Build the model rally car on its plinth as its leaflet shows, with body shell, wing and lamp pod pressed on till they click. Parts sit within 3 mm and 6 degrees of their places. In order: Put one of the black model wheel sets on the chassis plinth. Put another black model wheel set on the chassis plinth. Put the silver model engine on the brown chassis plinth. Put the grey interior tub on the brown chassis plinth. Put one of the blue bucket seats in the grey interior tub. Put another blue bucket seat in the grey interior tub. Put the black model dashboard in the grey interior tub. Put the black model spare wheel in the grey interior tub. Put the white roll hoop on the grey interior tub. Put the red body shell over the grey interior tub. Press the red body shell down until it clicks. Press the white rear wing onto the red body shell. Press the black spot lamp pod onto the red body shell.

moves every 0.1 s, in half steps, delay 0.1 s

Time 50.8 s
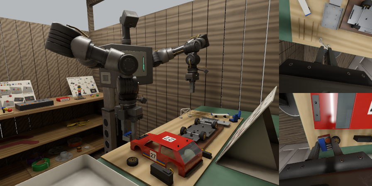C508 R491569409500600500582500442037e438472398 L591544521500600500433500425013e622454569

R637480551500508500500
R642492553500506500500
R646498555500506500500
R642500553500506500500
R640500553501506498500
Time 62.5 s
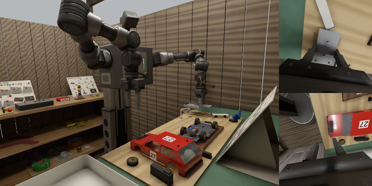C508 R492544433500600500575500433047e444452403 L616575540509599492434500425059e626478597

L498556510
L499544504
L500528500e501526503
L500516500e499522504
hold
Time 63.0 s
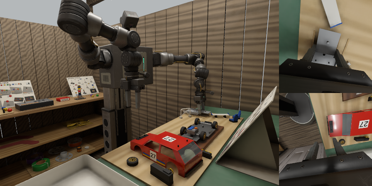C508 R492544433500600500575500433047e444452403 L616586542509599492434500425059e626485597

hold
hold
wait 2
L500502500
L500506500
L500508500
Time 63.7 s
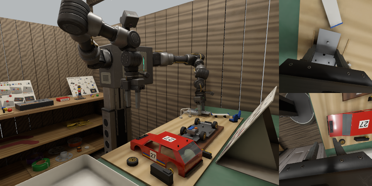C508 R492544433500600500575500433047e444452403 L616587542509599492434500425059e626487598

L500508500
L500500500
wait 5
L500500500500500500511
hold
hold
hold
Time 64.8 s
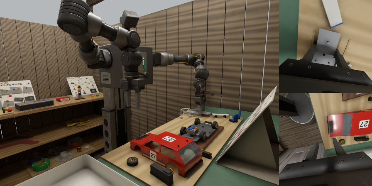C508 R492544433500600500575500433047e444452403 L616588542509599492434500425059e626487598

hold
hold
hold
L497496501
L497492501
L497480501
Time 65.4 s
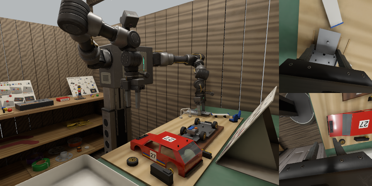C508 R492544433500600500575500433047e444452403 L616587542509599492434500425070e626487598

L497464503
L493458506501500503500
L489464511503500503540
L483478517508500507500
L474488522512500513500
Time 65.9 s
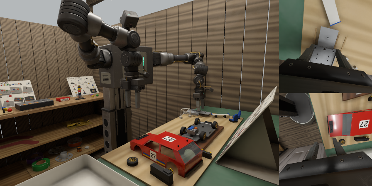C508 R492544433500600500575500433047e444452403 L615580544508599493434500425070e625484600

L474496522512500513500
L483500515509500510500
hold
hold
L499500502
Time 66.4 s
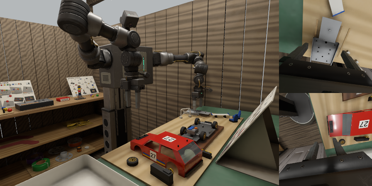C508 R492544433500600500575500433047e444452403 L610579548500600500434500425110e625483599

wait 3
L498502499
L498508499
L498520499
L500532500
L500538500
L499536502
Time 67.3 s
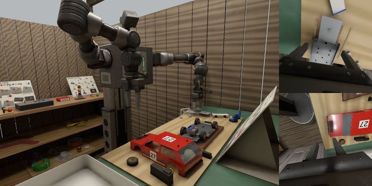C508 R492544433500600500575500433047e444452403 L610582547500600500434500425110e626484598

L500526500
L500514500
hold
hold
hold
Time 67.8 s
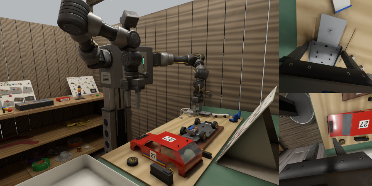C508 R492544433500600500575500433047e444452403 L610588548500600500434500425110e626488597

L500500500500500500460
L500500500500500500460
L500500500500500500460
L500500500500500500460
L500500500500500500490
L500500500500500500490
L500500500500500500490
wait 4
L499492502
L499482502
